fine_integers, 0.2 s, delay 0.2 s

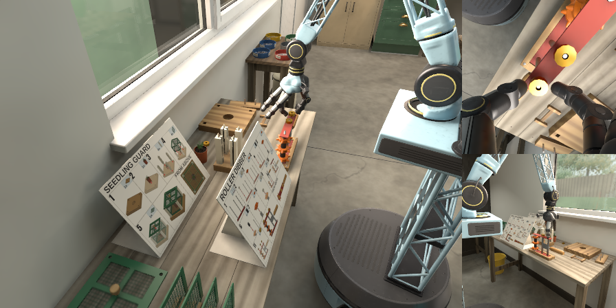R 550 2 190, 0 0 -100, 69 73 0, 35, tips 0 -30 176, 30 125 157, 0 28 178, -30 125 156. Camera 125 1133 877, 44 -66 -61, -84 -54 -3
55017,234,18952,11571,29183,4,3466,0,-2964,17557,3034,12471,15703,0,2831,17803,-3034,12478,15646

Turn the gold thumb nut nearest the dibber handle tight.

55022,275,18909,-1957,31318,-18,3450,0,-2967,17548,3034,12439,15742,0,2813,17801,-3034,12483,15640
